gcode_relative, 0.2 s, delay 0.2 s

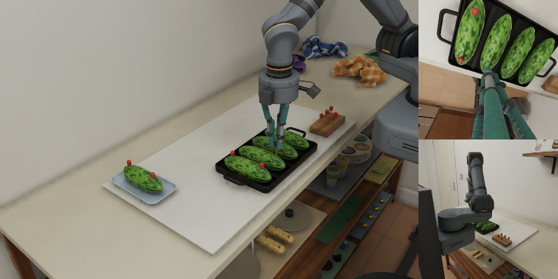R 367 258 111, 1 -1 -100, 92 -40 1, 11. Base. Camera -146 1034 671, 61 -61 -51, -73 -68 -6

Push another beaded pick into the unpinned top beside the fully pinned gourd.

G91 G1 X0.1 Y0.0 Z-4.3 A0.0 B0.0 C0.0 S7.4
